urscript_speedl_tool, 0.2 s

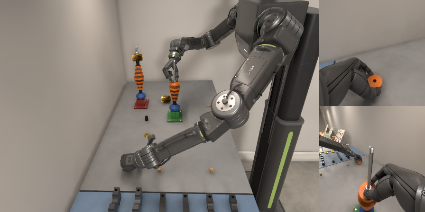R 51 448 1046, 26 82 -52, -89 0 -45, 6, tips 14 24 105, 14 47 105, 6 38 55, -8 35 50, -18 34 45. L -140 649 689, 3 82 57, 100 1 -6, 21, tips 13 -16 104, 13 -63 105, 5 -37 57, -8 -33 51, -18 -33 46. Base. Camera 663, -2 49 87, 100 4 0

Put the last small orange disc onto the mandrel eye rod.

speedl(in_tool([0.000, 0.000, 0.000, 0.00, 0.00, 0.00]), a=5) # right
rq_move(240) # right
set_thumb([0.000, -0.023, 0.005]) # right
set_index([-0.004, 0.027, 0.009]) # right
set_middle([0.000, 0.000, 0.000]) # right
set_ring([0.000, 0.000, -0.007]) # right
set_little([0.000, 0.000, 0.000]) # right
speedl(in_tool([0.059, 0.000, -0.073, -0.03, 0.00, 0.03]), a=5) # left
rq_move(235) # left
set_thumb([0.000, 0.000, 0.000]) # left
set_index([0.000, 0.000, 0.000]) # left
set_middle([0.000, 0.000, -0.008]) # left
set_ring([0.000, 0.001, -0.007]) # left
set_little([-0.002, 0.000, -0.006]) # left
set_base([0.000, 0.000, 0.00])
